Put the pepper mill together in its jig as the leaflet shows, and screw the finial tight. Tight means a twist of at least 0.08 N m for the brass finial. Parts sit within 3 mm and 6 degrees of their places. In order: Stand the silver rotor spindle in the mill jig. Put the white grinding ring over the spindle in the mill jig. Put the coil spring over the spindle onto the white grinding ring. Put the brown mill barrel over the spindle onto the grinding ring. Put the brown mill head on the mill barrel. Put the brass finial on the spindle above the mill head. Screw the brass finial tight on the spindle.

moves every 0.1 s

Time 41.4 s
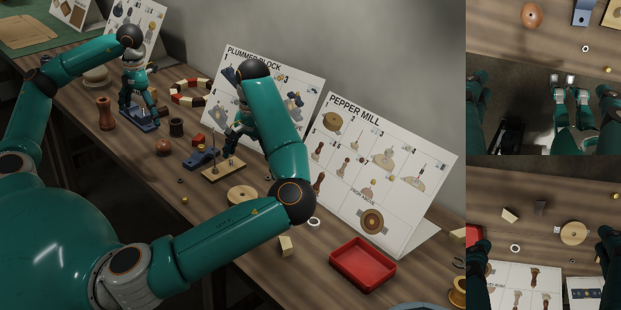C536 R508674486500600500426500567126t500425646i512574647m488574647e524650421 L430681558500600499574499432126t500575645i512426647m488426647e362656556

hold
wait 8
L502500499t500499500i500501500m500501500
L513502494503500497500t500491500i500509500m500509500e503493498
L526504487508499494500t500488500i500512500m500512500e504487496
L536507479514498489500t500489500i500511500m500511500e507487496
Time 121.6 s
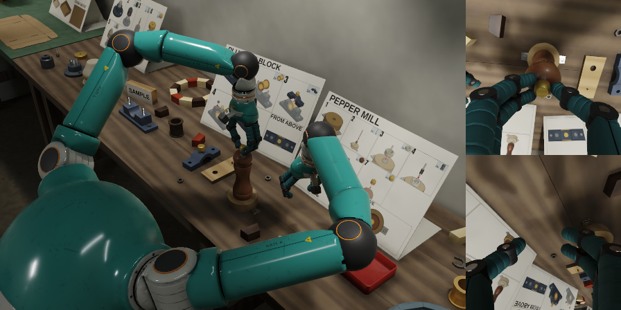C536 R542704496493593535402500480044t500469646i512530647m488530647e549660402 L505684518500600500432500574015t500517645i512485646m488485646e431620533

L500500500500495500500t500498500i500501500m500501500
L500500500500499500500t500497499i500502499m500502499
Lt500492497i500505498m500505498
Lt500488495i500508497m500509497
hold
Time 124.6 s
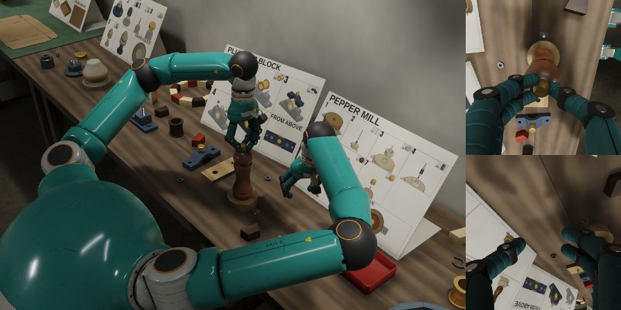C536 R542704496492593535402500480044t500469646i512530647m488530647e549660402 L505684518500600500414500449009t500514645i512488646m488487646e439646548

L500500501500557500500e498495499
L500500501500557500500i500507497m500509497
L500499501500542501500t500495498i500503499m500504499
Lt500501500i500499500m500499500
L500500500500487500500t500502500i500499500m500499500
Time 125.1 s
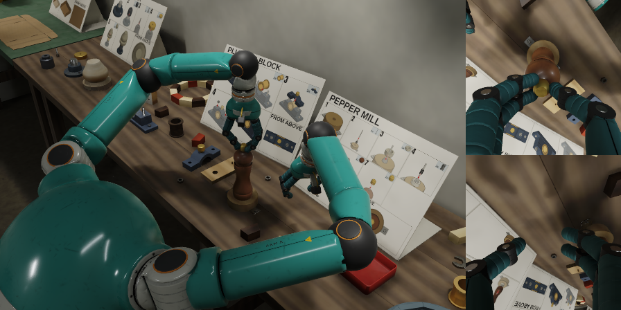C536 R542704496492593535402500480044t500469646i512530647m488530647e549659402 L505684518500600500401500512012t500515645i512486646m488485646e439646548

L500500499500460500500t500503500i500498500m500497500e497492498
L500500499500445500500i500498500
L500500499500441500500
L500501499500442500500
L501500499500442500500e496489496
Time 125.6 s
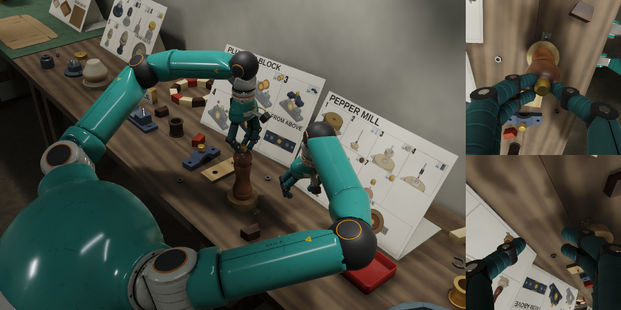C536 R542704496492593535402500480044t500469646i512530647m488530647e549659402 L505684518500600500438500422017t500518645i512484646m488483646e438643547

L500500499500441500500
L500499499500440500500
L501500500500441500500i500499500e496489495
L501500500500441500500t500501500i500498500
L500500500501442500500m500499500
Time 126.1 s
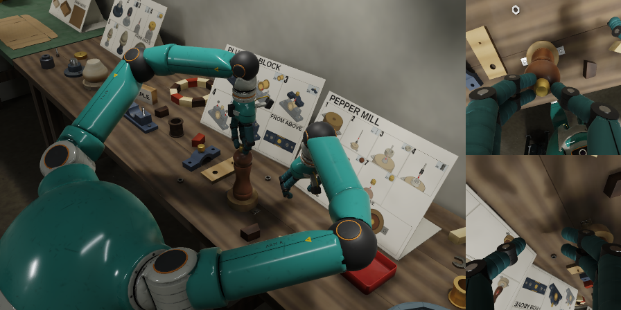C536 R542704496492593535402500480044t500469646i512530647m488530647e549660402 L505684518500600500544500410018t500518645i512483646m488483646e436637545

L501500500501441500500
L501501500500442500500e497488494
L501500500500442500500
L500500500500441500500
L499501500500441500500
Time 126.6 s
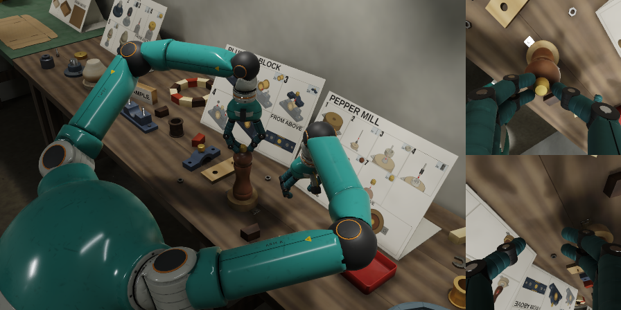C536 R542704496492593535402500480044t500469646i512530647m488530647e549659402 L506684518500600500600500499019t500519645i512483646m488482647e434631542

L499500500500441500500e496487491
L500500501500441501500
L500500500500441501500
L500500500501441500500
L499500500501441500500e497486488
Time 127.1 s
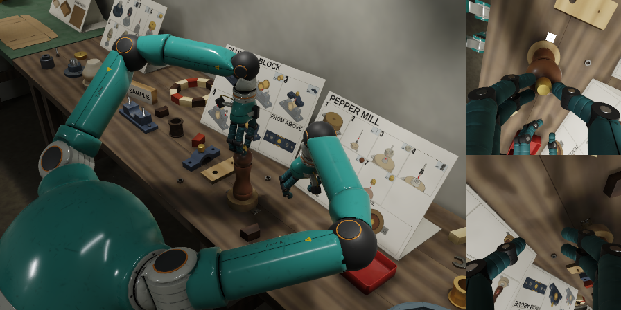C536 R542704496492593535402500480044t500469646i512530647m488530647e549659402 L506684519500600501545499589019t500519645i512482646m488482647e433625537

L499500500500442501500m500501500
L499500500500456501500t500495500i500504500m500505500
L499500500500478500500
L499500500500493500500m500505500
Lt500499500i500499500m500502500
